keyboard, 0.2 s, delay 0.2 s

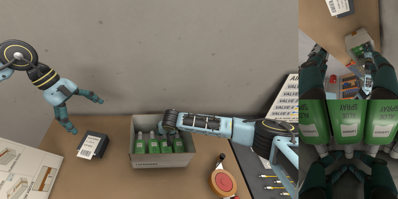R 85 667 354, -1 96 29, -100 0 -4, 26, tips 19 -21 131, 19 21 130, -19 9 131, -19 -10 130. L -215 370 260, 40 91 -12, 46 -9 89, 110, tips 19 64 132, 19 -62 132, -19 -62 132, -19 62 132. Base. Head 0 49. Camera 756, 0 75 66, 100 0 0

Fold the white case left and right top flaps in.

R> r49 s2 z12 index 0 -3 1 L> d23 f19 s3 i3 e8 j3
